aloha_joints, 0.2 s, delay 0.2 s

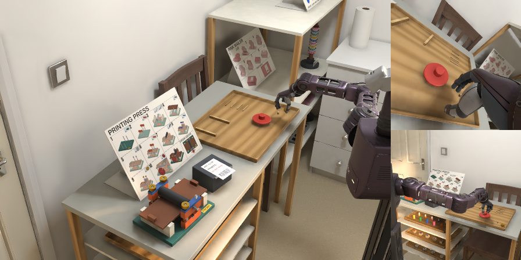R joints 110 117 -109 89 65 -55 27, 257 -656 93, 0 1 -100, 66 -75 0, 36, tips 12 15 105, 20 63 106, 6 64 105, -8 34 55, -18 33 50. Torso joints 580. Base. Camera 578 1159 1153, 4 -83 -55, -100 -5 0
[1.927, 2.048, -1.907, 1.559, 1.133, -0.962, 0.477, 0.44, 0.012, 0.015, 0.105, 0.020, 0.063, 0.106, 0.006, 0.064, 0.105, -0.008, 0.034, 0.055, -0.018, 0.033, 0.050, 0.580, 0.000, 0.000, 0.000]

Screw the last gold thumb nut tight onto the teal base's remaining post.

[2.000, 1.898, -2.040, 1.035, 1.337, -0.819, 0.238, 0.44, 0.012, 0.015, 0.105, 0.020, 0.064, 0.106, 0.006, 0.064, 0.105, -0.008, 0.034, 0.055, -0.018, 0.033, 0.049, 0.580, 0.000, 0.000, 0.000]
